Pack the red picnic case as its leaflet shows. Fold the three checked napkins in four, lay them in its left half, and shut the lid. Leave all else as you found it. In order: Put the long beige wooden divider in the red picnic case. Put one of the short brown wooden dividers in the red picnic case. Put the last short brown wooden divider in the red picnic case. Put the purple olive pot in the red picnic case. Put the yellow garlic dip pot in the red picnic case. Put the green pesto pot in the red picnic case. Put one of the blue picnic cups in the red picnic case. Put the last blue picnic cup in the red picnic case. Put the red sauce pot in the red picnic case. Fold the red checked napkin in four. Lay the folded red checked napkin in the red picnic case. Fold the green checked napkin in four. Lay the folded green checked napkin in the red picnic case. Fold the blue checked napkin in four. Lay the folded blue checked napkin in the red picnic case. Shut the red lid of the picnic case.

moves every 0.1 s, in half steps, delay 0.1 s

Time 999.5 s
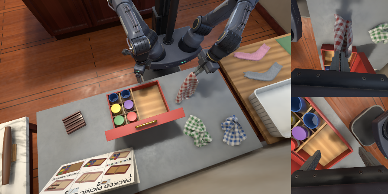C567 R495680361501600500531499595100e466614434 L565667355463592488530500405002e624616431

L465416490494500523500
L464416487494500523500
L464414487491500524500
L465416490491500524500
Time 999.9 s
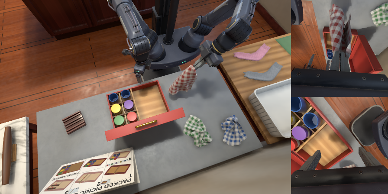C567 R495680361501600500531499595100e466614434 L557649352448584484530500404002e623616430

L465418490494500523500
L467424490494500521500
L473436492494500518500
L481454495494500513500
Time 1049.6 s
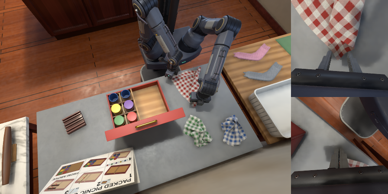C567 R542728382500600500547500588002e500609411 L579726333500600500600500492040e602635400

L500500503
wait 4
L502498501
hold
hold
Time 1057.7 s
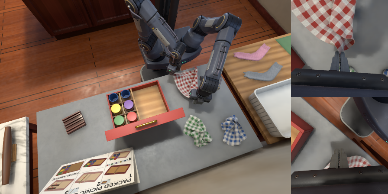C567 R543711382499600500546500589002e488608419 L574712330496600497598503479001e602632403

R503434502 L486430492493510505500
R503434502 L485430493495512506500
R505436504 L487434494495512506500
R505434504 L487432494493510505500
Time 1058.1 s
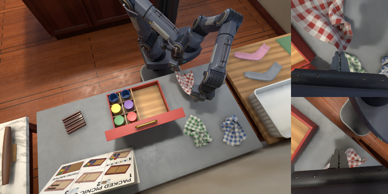C567 R544697382499600500546500589002e483609423 L571697328492599493595506471001e603629406

R503434502 L487432494493510505500
R503434502 L488434496492510504500
R503434502 L488434496491508505500
R503432502 L487430497491508505500
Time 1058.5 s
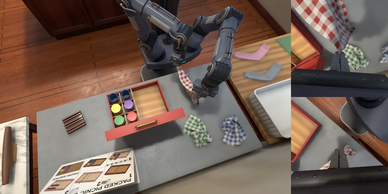C567 R544682382499600500546500589002e480610424 L569683326488599489593507463001e602628407

R503434502 L487432497491510505500
R503434502 L487434497491510505500
R503434502 L487434497491508505500
R505434504 L487432497491508505500
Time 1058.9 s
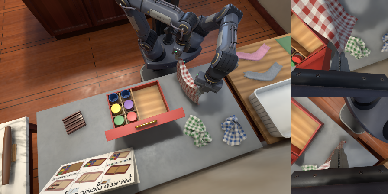C567 R545668382499600500546500589002e479610425 L566668325483597483590508457001e600627408

R505442504 L488440499492508504500
R503450502 L491450498492508504500
R502466501 L496466499
R502478501 L497476500498504503500
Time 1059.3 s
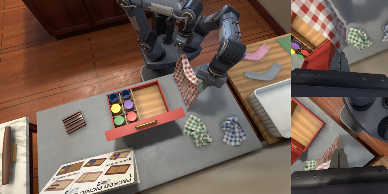C567 R545656383499600500546500589002e481609424 L563656324479595478587508451001e598628407

R500488503 L499488502499502502500
hold
hold
hold
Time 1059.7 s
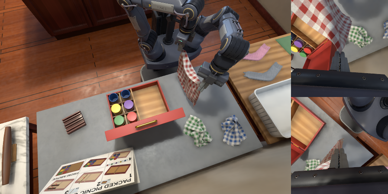C567 R545654383499600500546500589002e481609424 L563654324478595478587508451001e597628407

hold
hold
hold
hold
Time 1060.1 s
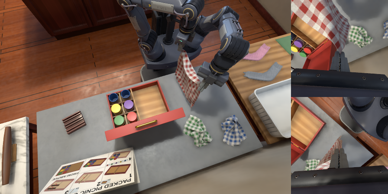C567 R545654383499600500546500589002e481609424 L563654324478595478587508451001e597628407

hold
hold
hold
hold
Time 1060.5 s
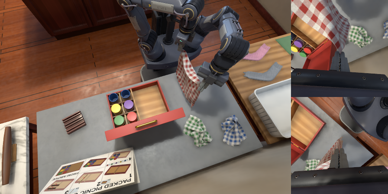C567 R545654383499600500546500589002e481609424 L563654324478595478587508451001e597628407

hold
hold
hold
hold
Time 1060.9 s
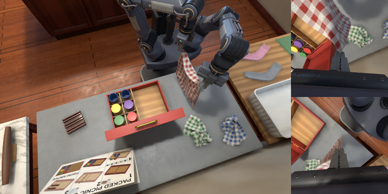C567 R545654383499600500546500589002e481609424 L563654324478595478587508451001e597628407

hold
hold
hold
R503504502 L500502503
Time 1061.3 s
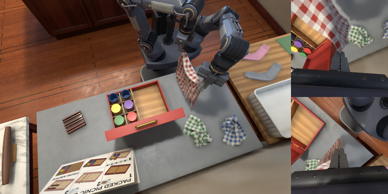C567 R545654383499600500546500589002e481609424 L563654324478595478587508451001e597628407

R505508504 L502506504501500498500
R506514505 L506514505
R509520505 L511520506502500497500
R511526506500500497500 L513524506502500497500
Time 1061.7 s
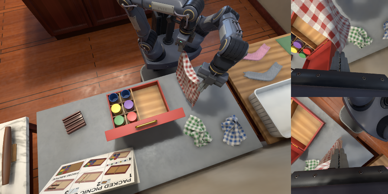C567 R546656383499600500546500589002e481609424 L564657325479595479587508451001e599627408

R512532507 L513528506502500497500
R517534508 L517532508505500497500
R521532509 L523532510505500497500
R528534509 L530534511504500495500
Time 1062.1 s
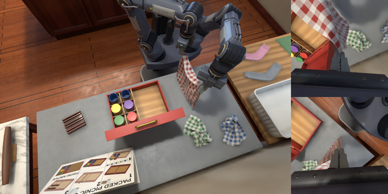C567 R549663384500600500547500589002e482609423 L567663326482597482587507451001e602626409

R533536513 L534534512505498494500
R537538514 L539536512508498493500
R540538514 L540538514507500495500
R543538513e538492494 L543540516505500494500
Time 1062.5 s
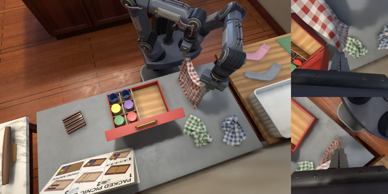C567 R557672386500600500546500589002e488608421 L574671328486598486588506452001e606625411

R543538516 L543538516506500492500
R543538516 L542538515508500493500
R540538514 L542538515508500493500
R540538514 L542536515505500494500
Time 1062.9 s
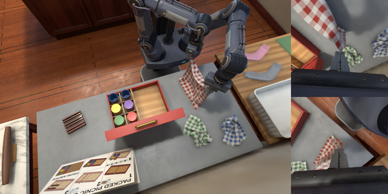C567 R566680389500600500547500588002e496607420 L584680331490599491588504453001e610624412

R539536515 L540534514505500494500
R539534515 L537534514505500494500
R540536514 L537538514505500494500
R540536514 L540536514507500495500
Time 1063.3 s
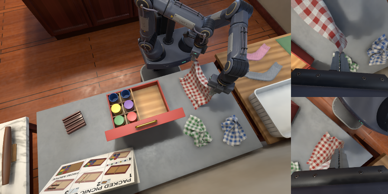C567 R574688392500600500547500589002e505607417 L592688333495600494588502453001e614624413

R539534512 L539534512507500495500
R534532512 L534532512505500494500
R527526511 L527526511504500495500
R518518509 L519516508502500497500
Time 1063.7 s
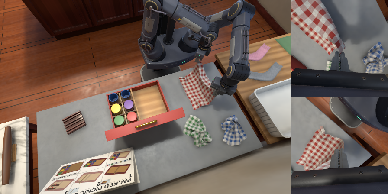C567 R582696394500600500546500589002e514608416 L600696336499600499588500453001e616625412

R512512507 L513512506
R506504502 L505504504
R502500501
hold
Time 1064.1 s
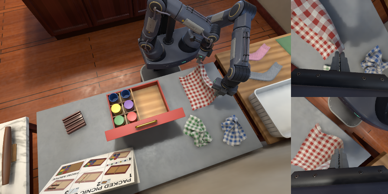C567 R585698395500600500547500589002e516608416 L603698336500600500588500453001e617625413

hold
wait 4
R502502501 L500502503
R506506502 L506506502
R513512503 L515510504501498498500
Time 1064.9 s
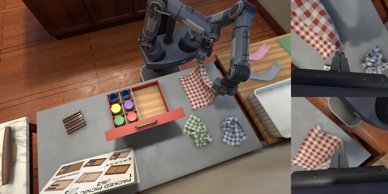C567 R585699395500600500547500589002e517608415 L603699336500600500588500453001e617625413

R518516504 L519516505
R512520501 L514520501
R502526497 L507524498
R487530490 L492528494
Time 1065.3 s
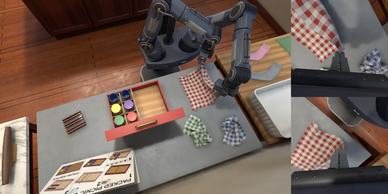C567 R588703395500600500546500589002e520609414 L606703336500600500589500454001e618626412

R474530487 L477532490
R463530486 L464532484
R457532487 L457532484
R456532485 L457530484
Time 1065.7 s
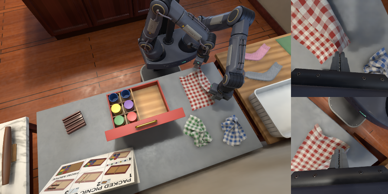C567 R581710391500600500547500589002e518610413 L600710333500600501589500454001e615630407

R457532487 L457530487
R457532487 L457532487
R459530488 L457532487
R460530489 L460532486
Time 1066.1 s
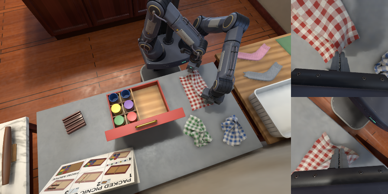C567 R572718388500600500547500589002e515610411 L591718330500600500589500454001e610634402

R462528490 L463528489
R465526490 L466526491
R471522492 L468522492
R474520495 L472520493
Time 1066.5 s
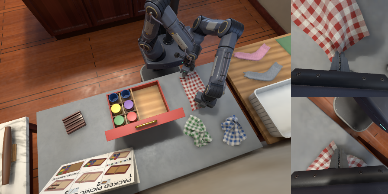C567 R565723386500600500547500589002e513610409 L583723327500600500589500454001e605638398

R474518495 L475520493
R478514495 L479516494
R482512496 L482512496
R487510497 L487508497
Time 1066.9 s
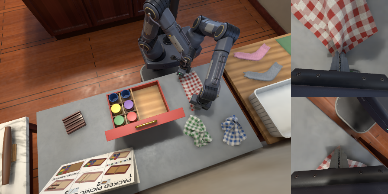C567 R560727384500600500546500589002e512610408 L578727326500600500589500454001e602641395

R491506498 L490506500
hold
hold
hold
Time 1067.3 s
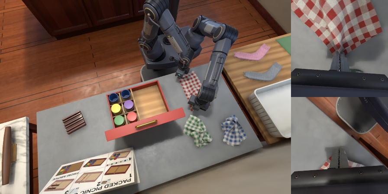C567 R559728384500600500546500589002e512610407 L577728325500600500589500454001e601642395

hold
hold
L503498502
hold
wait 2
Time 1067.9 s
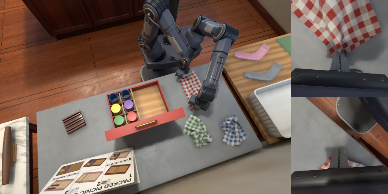C567 R559728384500600500546500589002e512610407 L578728325500600500589500454001e602642395

R500500503500500500528 L499498502500500500528
hold
hold
hold
hold
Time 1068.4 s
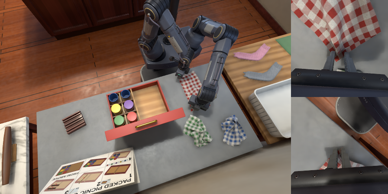C567 R559728384500600500547500589023e512610407 L577728325500600500589500454029e601642395

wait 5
R499498502
R499496502 L500496500
R499492502 L500490500
R498484503 L498484499
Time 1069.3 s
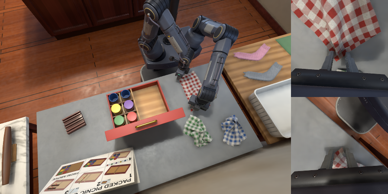C567 R559728384500600500546500589030e512610407 L577728325500600500589500454029e601642395

R496478505 L498478499
R496474505 L498472499500502500500
R496472502500498500540 L500468500499504502540
R496468499500496500500 L505466504499506502500
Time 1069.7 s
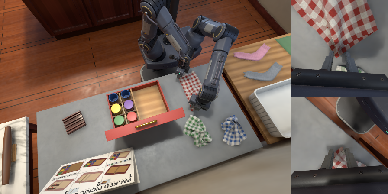C567 R558723384500600500546500589030e507609410 L577723325500600500588500453029e601640396

R495464493498492499500 L511464511499508502500
R496462489500486497500 L520462520499514502500
R496460486500482497500 L526460525498518503500
R495458483500480497500 L530458526498520503500
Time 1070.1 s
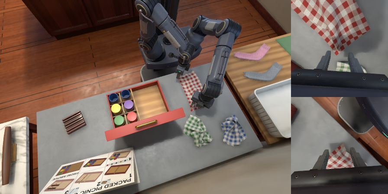C567 R557715382502600500539499592069e501608412 L580715327499600499584501446059e606635401

R496458482501480496500 L531458529498520503500
R495460483501480496500 L532458530499520504500
R495458481501480496500 L531458532499520504500
R496464479500480497500 L530464533499520502500
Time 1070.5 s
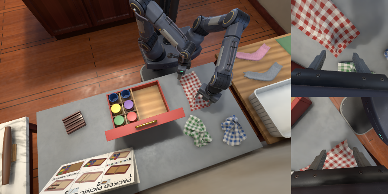C567 R556706378505600501525498597070e495608414 L587706333495600498575502434069e613628408

R500468474500478497500 L530468536498522503500
R503478470501478496500 L529476541498522503500
R506486467499478494500 L528484545498522503500
R507492462498478496500 L526492548498522503500
